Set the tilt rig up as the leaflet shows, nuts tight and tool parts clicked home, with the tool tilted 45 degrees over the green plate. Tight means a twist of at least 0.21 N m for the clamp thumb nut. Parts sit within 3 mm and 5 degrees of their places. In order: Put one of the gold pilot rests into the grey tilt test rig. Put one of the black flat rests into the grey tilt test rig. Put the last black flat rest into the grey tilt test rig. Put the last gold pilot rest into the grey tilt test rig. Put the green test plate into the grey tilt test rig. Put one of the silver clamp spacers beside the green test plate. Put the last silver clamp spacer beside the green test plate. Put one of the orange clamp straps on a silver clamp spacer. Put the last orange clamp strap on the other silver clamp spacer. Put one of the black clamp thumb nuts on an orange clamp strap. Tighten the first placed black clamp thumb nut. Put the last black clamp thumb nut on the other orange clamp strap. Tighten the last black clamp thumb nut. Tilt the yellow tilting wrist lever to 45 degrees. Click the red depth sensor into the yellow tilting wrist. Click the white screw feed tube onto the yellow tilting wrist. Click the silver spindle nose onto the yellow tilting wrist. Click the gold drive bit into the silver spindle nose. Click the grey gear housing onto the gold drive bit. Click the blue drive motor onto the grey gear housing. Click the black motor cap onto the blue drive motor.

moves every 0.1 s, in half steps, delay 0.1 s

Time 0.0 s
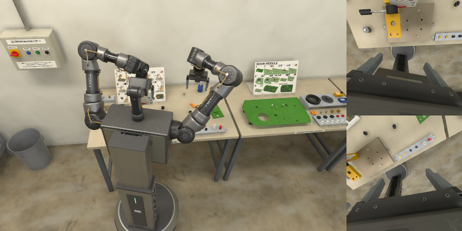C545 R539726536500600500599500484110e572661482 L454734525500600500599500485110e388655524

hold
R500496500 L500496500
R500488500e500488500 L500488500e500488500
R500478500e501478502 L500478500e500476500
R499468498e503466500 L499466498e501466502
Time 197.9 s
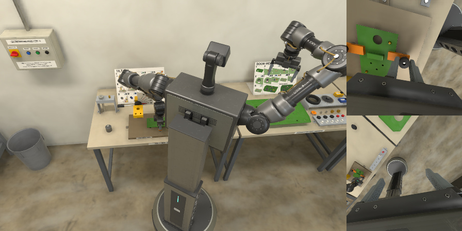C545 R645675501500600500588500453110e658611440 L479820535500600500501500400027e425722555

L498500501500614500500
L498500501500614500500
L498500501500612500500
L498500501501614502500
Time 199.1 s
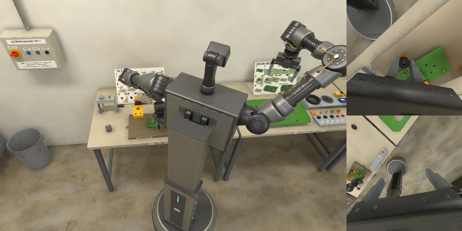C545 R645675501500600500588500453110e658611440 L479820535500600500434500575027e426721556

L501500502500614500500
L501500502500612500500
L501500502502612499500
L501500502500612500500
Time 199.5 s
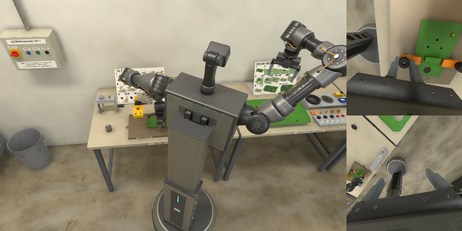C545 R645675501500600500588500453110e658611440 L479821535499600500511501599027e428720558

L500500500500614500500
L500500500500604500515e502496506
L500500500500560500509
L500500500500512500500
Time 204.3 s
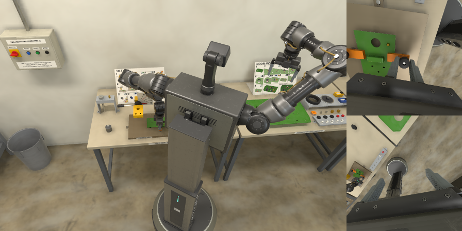C545 R645675501500600500588500453110e658611440 L479821535500600500481500402027e426722555

L498500501500612500500
L498500501500612500500
L498500501500614500500e502494506
L498500501500612500500
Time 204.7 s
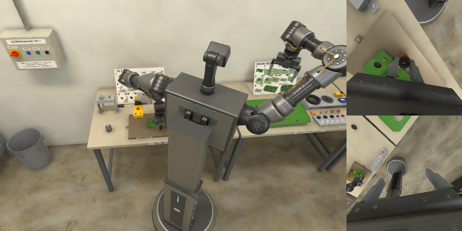C545 R645675501500600500588500453110e658611440 L479821535500600500415500447027e426722556

L500500503500612500500
L500500503500612500500
L501500502500612500500
L501498502500612500500
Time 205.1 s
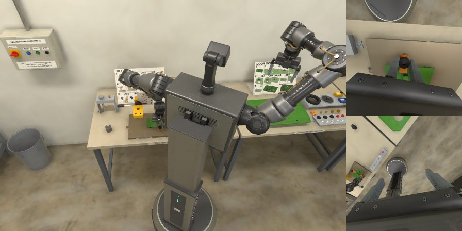C545 R645675501500600500588500453110e658611440 L479821535500600500403500525027e427721556

L501498502500614500500e502496506
L501500502500614500500
L501500502500612500500
L501500502500612500500e502496506
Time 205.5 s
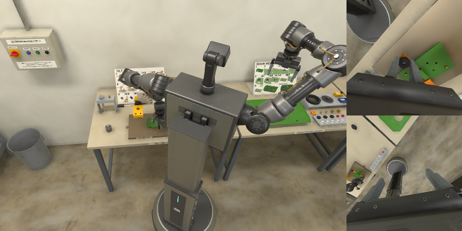C545 R645675501500600500588500453110e658611440 L479821535499600500451500587027e427721557

L501500502500612500500
L501500502500614500500
L500500500499612498500
L500500500500612500500
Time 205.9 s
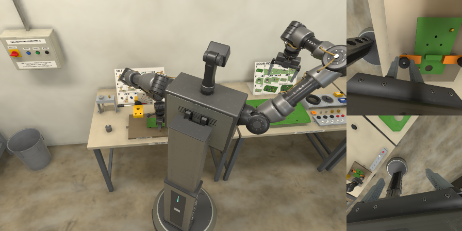C545 R645675501500600500588500453110e658611440 L479821535500600500520500598027e428721557

L500500500500614500500e504494507
L500498500500604500514
L500498500500560500509
L500498500500514500500
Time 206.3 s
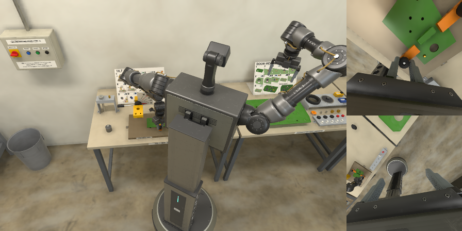C545 R645675501500600500588500453110e658611440 L479821535500600500583500556031e428720558

L500500500500494500500
L500500500
hold
hold
hold
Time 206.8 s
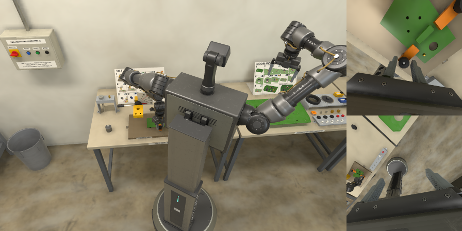C545 R645675501500600500588500453110e658611440 L479821535500600500581500558036e428720558

hold
L500500500500454500500
L500500500500410500500
L500500500500388500500
L500500500500388500500
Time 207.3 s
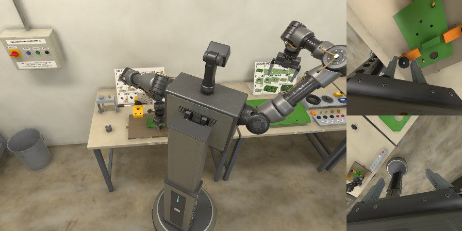C545 R645675501500600500588500453110e658611440 L479821535500600500542500591036e428720558

L500500500500388500500
L500500500500388500500e500500500
L500500500500388500500
L500500500500388500500
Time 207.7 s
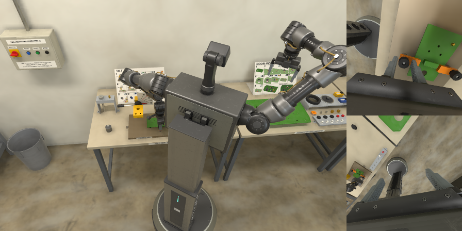C545 R645675501500600500588500453110e658611440 L479821535500600500463500593036e427721557

L500500500500388500500
L500500500500388500500
L500500500500388500500e497498500
L499500498500386500500
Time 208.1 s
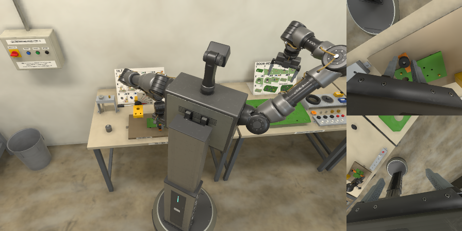C545 R645675501500600500588500453110e658611440 L479821535500600500407500537036e426721556

L500500500500388500500
L499500498500388500500
L500498500500388500500
L500498500500388500500e501500502
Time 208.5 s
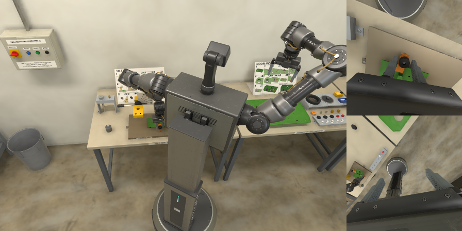C545 R645675501500600500588500453110e658611440 L479821535500600500405500468036e426721555

L500500500500386500500
L500500500500388500500
L499500498500386500500
L500500497500386500500
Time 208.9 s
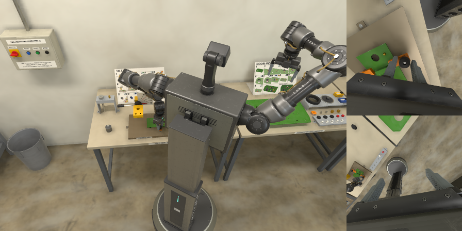C545 R645675501500600500588500453110e658611440 L479821535500600500468500405036e425722555

L502500499500388500500
L502500499500388500500e503500503
L500500500500388500500
L501500502500388500500
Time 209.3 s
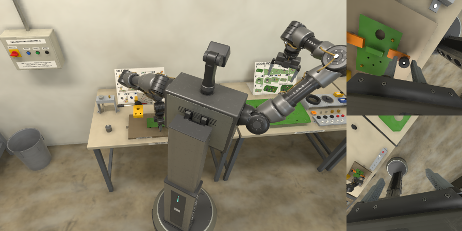C545 R645675501500600500588500453110e658611440 L479821535500600501547501412036e426722555

L500500500500388500500
L500500500500388500500
L502500499499388498500
L502500499499396498488
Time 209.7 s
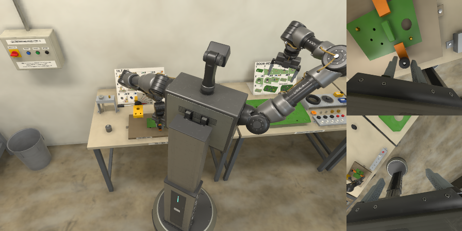C545 R645675501500600500588500453110e658611440 L479821535500600500596500473036e425723554

L500500500500440500500
L500500500500492500500e505496506
L500500500500552500500
L500500500500592500500
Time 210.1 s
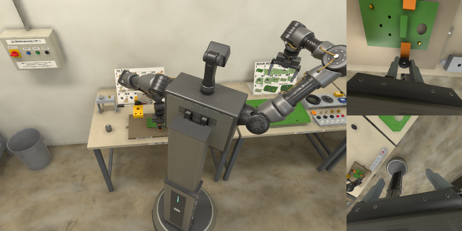C545 R645675501500600500588500453110e658611440 L479821535500600500600500493027e425723554

L500500500500610500495
L500500500500612500500
L500500500500612500500
L500500500500614500500
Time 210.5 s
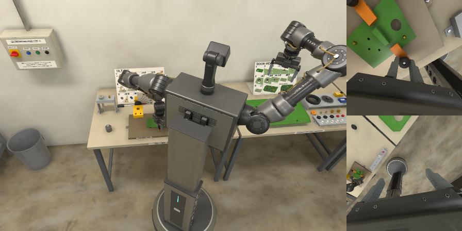C545 R645675501500600500588500453110e658611440 L479821535500600500558500418027e425723554

L500500500500612500500e502494506
L500500500500612500500
L500500500500612500500
L500500500500612500500
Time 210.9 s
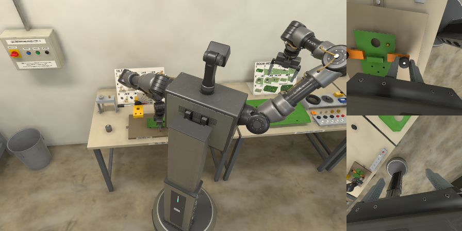C545 R645675501500600500588500453110e658611440 L479821535500600500481500402027e426722555

L500500500500614500500
L500500500500614500500
L500500500500612500500e502496506
L500500500500612500500
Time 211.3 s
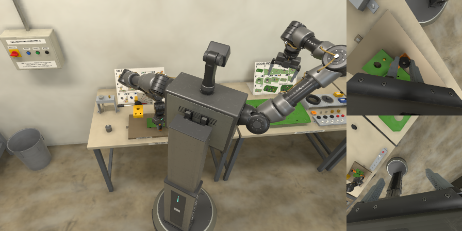C545 R645675501500600500588500453110e658611440 L479821535500600500416500446027e426722556

L500500500500614500500
L500500500500614500500
L500500500500612500500
L500500500500612500500e501494507
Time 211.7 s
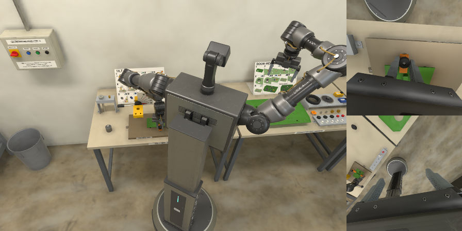C545 R645675501500600500588500453110e658611440 L479821535500600500403500525027e426722556

L500500500500614500500
L500500500500614500500
L500500500500612500500
L500500500500614500500
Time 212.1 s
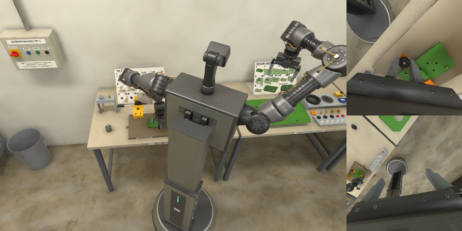C545 R645675501500600500588500453110e658611440 L479821535500600500452500588027e427721557

L500500500500612500500
L500500500500612500500e504494507
L500500500500614500500
L500500500500612500500
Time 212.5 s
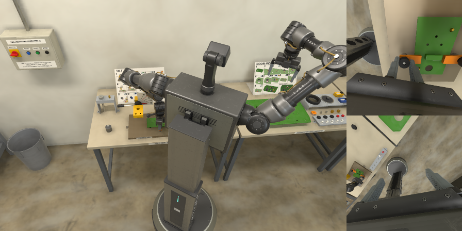C545 R645675501500600500588500453110e658611440 L479821535500600500530500595027e428720558

L500500500500612500500
L500500500500604500514
L500500500500560500509
L500500500500506500500
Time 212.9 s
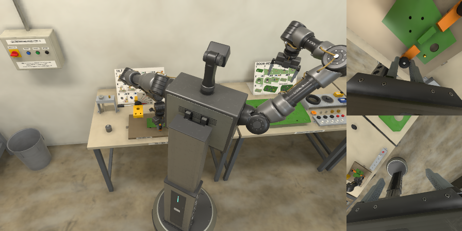C545 R645675501500600500588500453110e658611440 L479821535500600500583500556030e428720558

L501500502500452500500
L500500500500414500500
L500498500500396500500e501498502
L499498498500392500500
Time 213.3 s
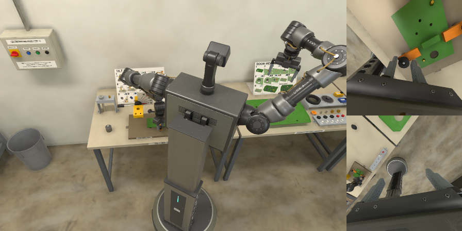C545 R645675501500600500588500453110e658611440 L479821535500600500544500590036e428720558

L500500500500394500500
L500500500500392500500
L500500500500394500500
L500500500500394500500
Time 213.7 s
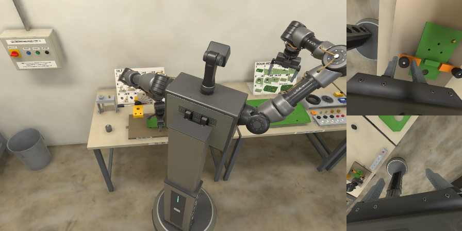C545 R645675501500600500588500453110e658611440 L479821535500600500469500595036e427721557

L498500501500396500500
L498500501500394500500e498498501
L500500500500394500500
L502500499500392500500
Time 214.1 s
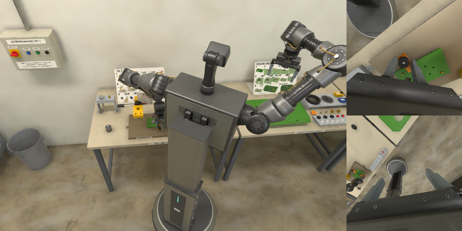C545 R645675501500600500588500453110e658611440 L479821535500600500412500547036e427721557

L499500498500396500500
L499500498500394500500
L500500500500394500500
L500500500500402500488e501498502
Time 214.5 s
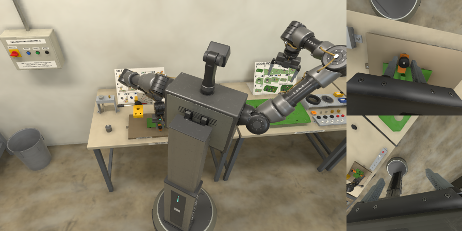C545 R645675501500600500588500453110e658611440 L479821535500600500402500482036e426722556

L500500500500446500500
L500500500500490500500
L500500500
hold
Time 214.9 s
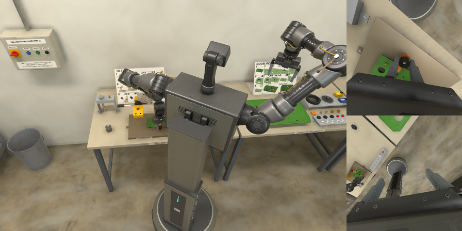C545 R645675501500600500588500453110e658611440 L479821535500600500412500452027e426721556

L500500500500502500495
hold
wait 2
L500500500500542500500
L500500500500586500500
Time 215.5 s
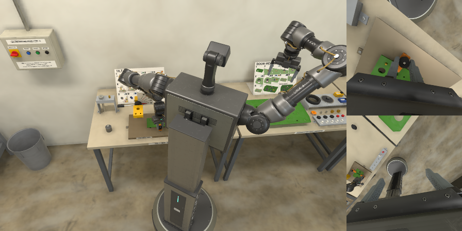C545 R645675501500600500588500453110e658611440 L479821535500600500407500463027e426721556

L500500500500604500500
L500500500500606500500
L500500500500606500500
L500500500500600500490
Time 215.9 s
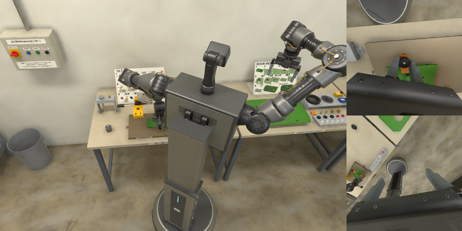C545 R645675501500600500588500453110e658611440 L479821535500600500407500537027e426721556

L500500500500566500500
hold
hold
hold
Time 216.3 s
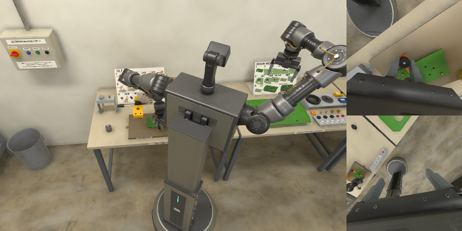C545 R645675501500600500588500453110e658611440 L479821535500600500421500562026e426721556

hold
L500500500500516500500
L500500500500534500500e505496506
L500500500500560500500
L500500500500580500500
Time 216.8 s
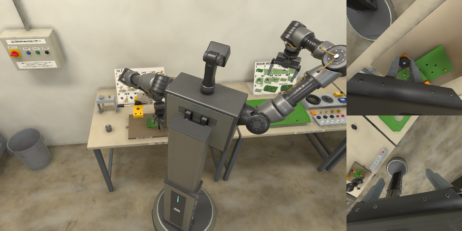C545 R645675501500600500588500453110e658611440 L479821535500600500438500578026e427721557

L500500500500592500500
L500500500500592500500
L498500501500592500500
L498500501500590500500
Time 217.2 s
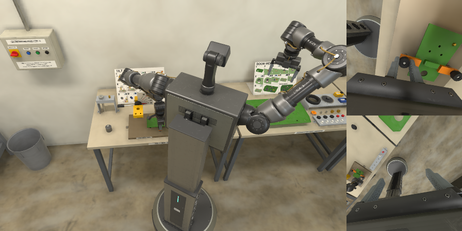C545 R645675501500600500588500453110e658611440 L479821535500600500499500600027e427721557

L498500501500568500500
L500500500500490500500
hold
hold
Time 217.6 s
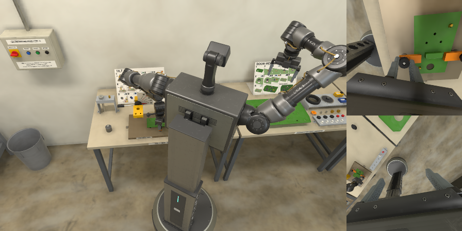C545 R645675501500600500588500453110e658611440 L479821535500600500512500599026e427721557

hold
hold
L503500500500508500500
L503500500500516500500
L503500500500514500500
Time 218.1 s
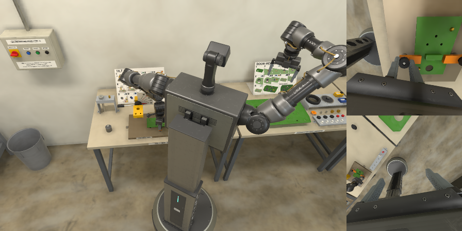C545 R645675501500600500588500453110e658611440 L479821535500600500515500599026e427721557

L503500500500508500500
hold
hold
L503500500500504500514
L503500500500504500511
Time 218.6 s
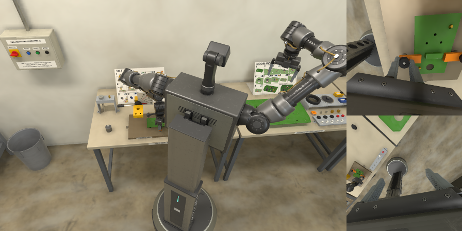C545 R645675501500600500588500453110e658611440 L479821535499600500517500599026e427721557

hold
hold
hold
hold
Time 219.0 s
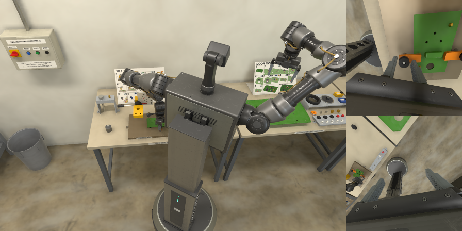C545 R645675501500600500588500453110e658611440 L480821535499600500518500598037e428721557

L497490500
L497474500
L508456504500498500500
L520440509
